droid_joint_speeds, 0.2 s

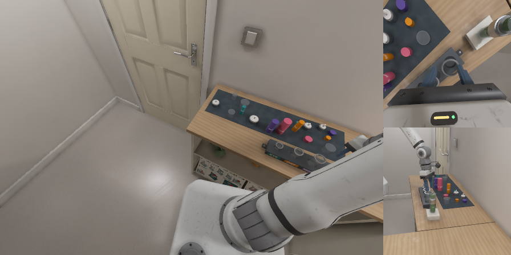R joints 52 25 116 0 31 0, 362 -393 983, 9 -11 -99, -80 -61 0, 52. Torso joints 549. Base. Camera -8 166 1569, 55 12 -83, 22 -98 0

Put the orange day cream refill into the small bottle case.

[-0.38, 0.01, -0.27, -0.03, 0.38, -0.03, 0.63, 0.000, 0.000, 0.000, 0.00]
